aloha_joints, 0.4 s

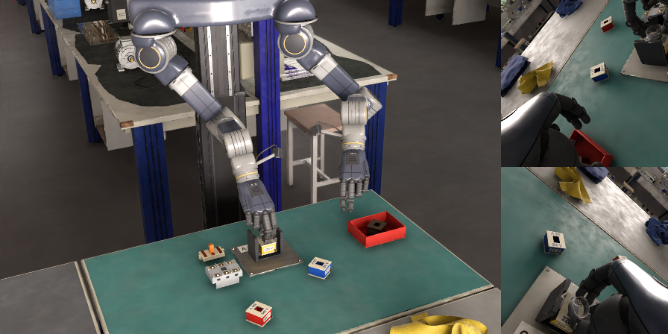R joints -66 41 66 84 -29 -64 -12, 544 -7 75, 0 2 -100, 99 17 1, 23, tips 15 28 124, 24 66 125, 6 65 124, -10 43 56, -22 41 51. L joints 70 44 -83 103 43 -67 4, 494 233 101, 0 1 -100, -94 34 0, 54, tips 15 -12 124, 24 -81 125, 6 -81 125, -10 -40 66, -21 -39 60. Torso joints 620. Base. Camera 1966 -331 975, -88 18 -44, 22 98 -3
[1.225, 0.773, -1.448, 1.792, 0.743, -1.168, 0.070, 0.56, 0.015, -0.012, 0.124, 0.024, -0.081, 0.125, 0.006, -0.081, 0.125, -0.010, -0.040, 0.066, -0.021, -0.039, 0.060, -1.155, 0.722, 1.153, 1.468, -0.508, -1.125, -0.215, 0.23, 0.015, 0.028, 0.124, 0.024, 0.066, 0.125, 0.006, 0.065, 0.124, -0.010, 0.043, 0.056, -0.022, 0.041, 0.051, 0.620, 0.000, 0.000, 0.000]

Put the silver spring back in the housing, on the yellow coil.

[1.224, 0.770, -1.450, 1.794, 0.739, -1.168, 0.074, 0.56, 0.015, -0.012, 0.124, 0.024, -0.081, 0.125, 0.006, -0.081, 0.125, -0.010, -0.040, 0.066, -0.021, -0.039, 0.059, -1.151, 0.721, 1.154, 1.470, -0.503, -1.126, -0.220, 0.08, 0.017, 0.040, 0.121, 0.022, 0.057, 0.122, 0.006, 0.063, 0.123, -0.010, 0.043, 0.056, -0.021, 0.041, 0.052, 0.620, 0.000, 0.000, 0.000]
